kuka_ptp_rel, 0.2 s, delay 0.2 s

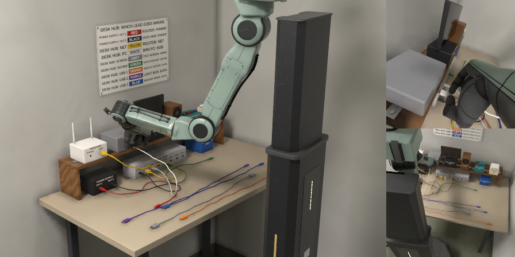R joints -17 18 83 -42 -100 113, 633 12 949, 31 -6 -95, -14 -99 2, 0, tips 22 42 129, 24 68 131, 8 54 75, -14 52 67. Torso joints 789. Base. Camera -857 1601 1760, 56 -76 -32, -80 -59 0

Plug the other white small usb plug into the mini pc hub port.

PTP_REL {A1 0.08, A2 0.28, A3 0.17, A4 -0.32, A5 -1.09, A6 -0.15}
